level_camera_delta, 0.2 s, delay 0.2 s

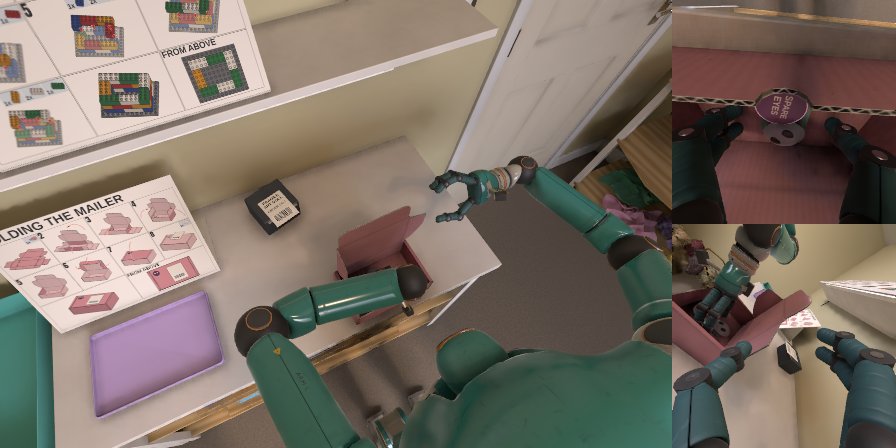R 247 695 451, -93 6 -37, -24 -86 45, 72, tips 0 -45 145, 12 44 147, -12 44 147. L 112 869 307, -12 94 32, -90 4 -43, 91, tips 0 55 146, 12 -53 147, -12 -54 146. Base. Camera 891, -1 87 49, 100 1 0

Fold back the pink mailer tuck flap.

R465501489500500501501t500500500i500500500m500500500 L499509500498499504504t500500500i500491500m500500500 B500500500
